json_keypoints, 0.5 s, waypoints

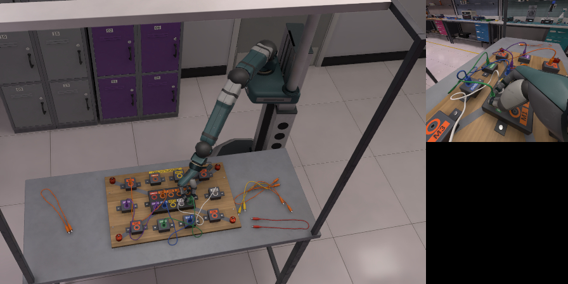R 468 679 63, -21 59 -78, 97 24 -8, 0, tips 17 36 124, 18 57 125, 6 45 63. Base. Camera 641 1793 1846, -13 -62 -77, -99 9 10
{"arm": {"points": [493.7, 607.6, 156.6, 458.2, 676.3, 64.2, 477.6, 681.1, 62.5], "thumb": [17.3, 36.1, 124.1], "index": [17.8, 56.9, 124.5], "middle": [6.2, 44.6, 62.8]}, "base": [0.0, 0.0, 0.000]}

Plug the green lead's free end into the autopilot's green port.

{"arm": {"points": [493.6, 609.6, 146.5, 457.6, 677.1, 53.5, 476.9, 681.9, 51.7], "thumb": [17.4, 61.1, 113.0], "index": [19.8, 34.9, 114.6], "middle": [6.2, 44.7, 62.8]}, "base": [0.1, 0.0, 0.000]}
